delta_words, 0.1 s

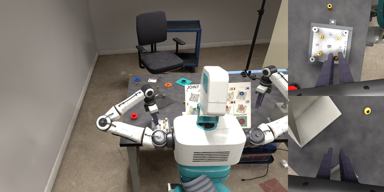R 713 887 1088, 0 100 0, 74 0 68, 18. L 25 906 988, 17 98 4, 24 0 -97, 13. Base. Camera 990, -3 57 82, 100 6 0

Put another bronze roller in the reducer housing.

R right 0 L left 1 down 13 tipaway 0 close 13 B500500500
